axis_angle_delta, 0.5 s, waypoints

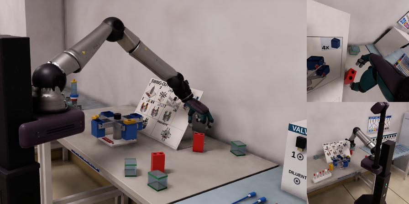R 677 -237 125, 9 4 -99, 41 -91 0, 57, tips 15 11 124, 24 83 125, 7 82 125, -10 40 66, -21 39 60. Base. Camera -640 -1048 589, 75 62 -23, 64 -77 3

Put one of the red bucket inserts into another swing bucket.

position: 0.2 0.2 -3.3; gripper: 5.7; thumb: 0.0 0.0 0.0; index: 0.0 0.0 0.0; ring: 0.0 0.0 0.0; little: 0.0 0.0 0.0
base: 0.0 0.0 0.0
